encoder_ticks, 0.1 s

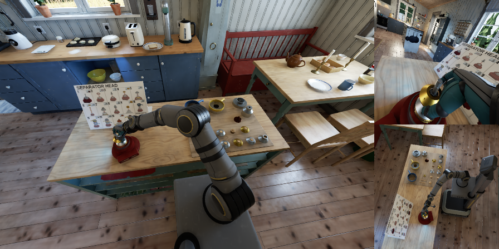R joints -20 50 32 84 29 6 -31, 441 476 125, -18 40 -90, 73 67 16, 35, tips 13 6 104, 12 71 105, 5 37 59. Torso joints 560. Base. Head -8 52. Camera 14 149 725, 61 -9 -79, -15 -99 0
1817,2616,2413,3005,2380,2121,1691,35,13,6,104,12,71,105,5,37,59,560,0,0,2048,1952,2640

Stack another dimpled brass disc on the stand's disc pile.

1816,2624,2412,2998,2379,2122,1691,32,13,8,104,12,69,105,5,37,60,560,0,0,2048,1952,2640
